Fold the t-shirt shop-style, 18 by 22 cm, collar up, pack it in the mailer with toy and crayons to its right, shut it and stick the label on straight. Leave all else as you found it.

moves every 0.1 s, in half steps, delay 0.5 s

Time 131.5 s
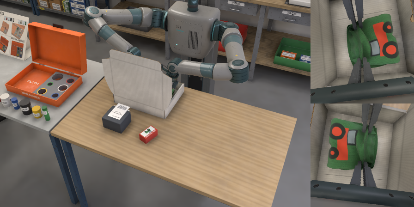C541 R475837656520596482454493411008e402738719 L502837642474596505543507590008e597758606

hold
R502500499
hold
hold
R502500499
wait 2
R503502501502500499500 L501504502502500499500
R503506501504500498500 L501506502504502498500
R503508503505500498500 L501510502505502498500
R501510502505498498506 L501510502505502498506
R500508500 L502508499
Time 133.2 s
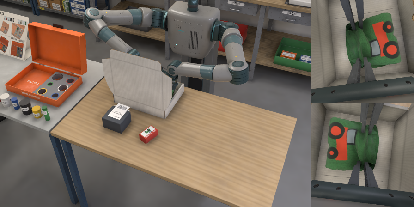C541 R475839655521596485454496411014e402739718 L502839642475596508544504590012e597760606

R497502493 L496502491
R497502493500500500506 L495502494500500500506
R497502493 L496500491
R498500495500500500506 L497502493498500501506
R498500492 L496502491498500501500
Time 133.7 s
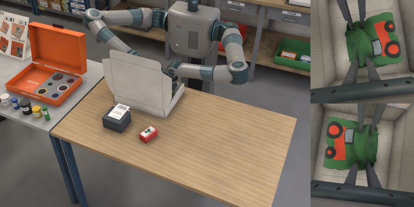C541 R474839654522596485455497411032e403740717 L502839641475596509544503590031e597760606

R497502493500500500506 L495502494498500501507
R497502493 L495500494
R497502493498500501506 L497502493500500500506
R498500492 L497502493
R499500494 L497500493
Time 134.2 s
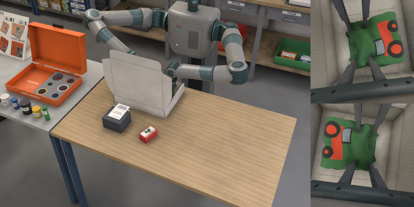C541 R473839653522596486455497411044e403741717 L501839639476597509544503590043e597760606

R499494494 L498494495498500501497
R498486496 L498486496
R499474498 L499476498
R500464500e504478505 L500466500e499476503
R503458501 L501458502
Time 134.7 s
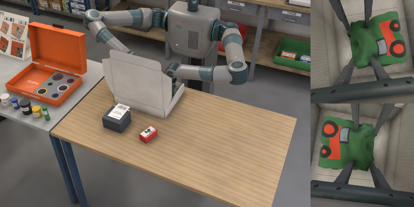C541 R472840651522596486455497411056e403741716 L500839638476597509544502590057e596761606

R503456503 L501456502
R503468503 L501468502500500500503
R501482502
L501492502
hold
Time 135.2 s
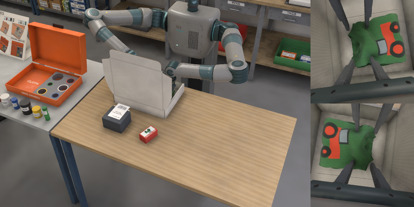C541 R472836650522596485455497411056e403739717 L500836637475597509544503590054e596759606

hold
hold
hold
hold
hold
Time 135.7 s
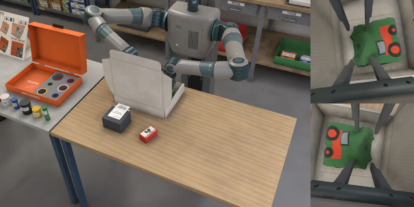C541 R472831650522596485455497411056e403736719 L500831637476597508544503590057e597755606

hold
L502500499
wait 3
R507496510502500499505 L507496510500500500504
R511494519502500499510 L511494519502502499509
R515492528504498498500 L515492528
R516492530504498500505 L516492530504502498505
R516492530 L514492531504500498500
R518492529504500498505 L514494531504500498505
R519492531504500498500 L514494531504500498500
